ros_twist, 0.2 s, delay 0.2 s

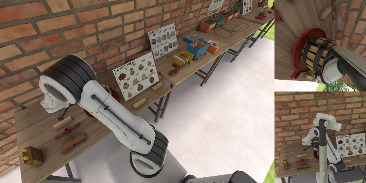R 526 34 160, -48 -70 -53, 88 -34 -33, 6, tips 26 43 178, 31 71 175, 8 68 172, -14 61 79, -31 59 72. Base. Camera -2 110 862, 50 -39 -77, -62 -79 0

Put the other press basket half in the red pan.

twist: {linear: {x: 0.010, y: 0.003, z: 0.002}, angular: {x: -0.01, y: -0.01, z: -0.06}}
gripper: {position: 0.000}
thumb: {thumb_x: 0.000, thumb_y: 0.000, thumb_z: 0.000}
index: {index_x: 0.000, index_y: 0.000, index_z: 0.000}
middle: {middle_x: 0.000, middle_y: 0.000, middle_z: 0.000}
ring: {ring_x: 0.000, ring_y: 0.000, ring_z: 0.000}
little: {little_x: 0.000, little_y: 0.000, little_z: 0.000}
cmd_vel: {linear: {x: 0.000, y: 0.000}, angular: {z: 0.00}}
